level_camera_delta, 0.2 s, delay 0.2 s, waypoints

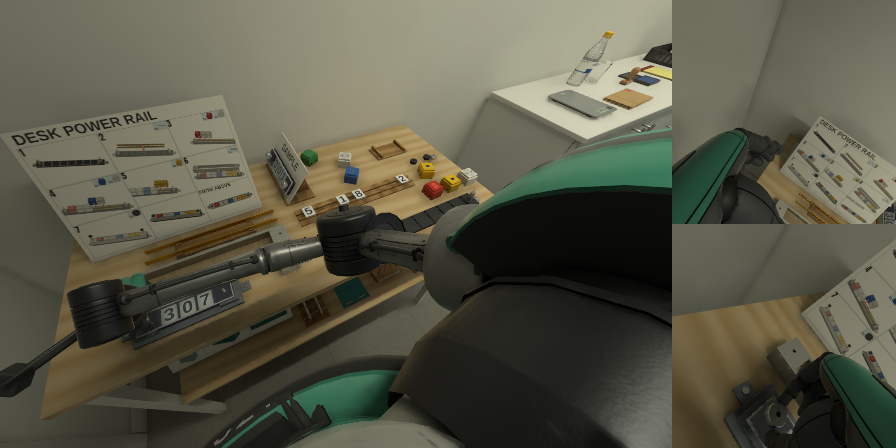R -369 498 157, 0 100 1, -79 -1 61, 15, tips 14 27 125, 15 68 125, 7 45 70, -10 42 62, -22 41 56. L -477 52 36, 42 57 70, 91 -25 -34, 96, tips 15 12 123, 21 -106 124, 4 -106 125, -13 -107 122, -28 -104 102. Base. Head -34 49. Camera 538, 2 78 63, 100 -2 0

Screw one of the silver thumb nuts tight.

R500499501500500500489t485508499i515492499m500500499r500500499l501500499 L500500500500500500500 B500500500
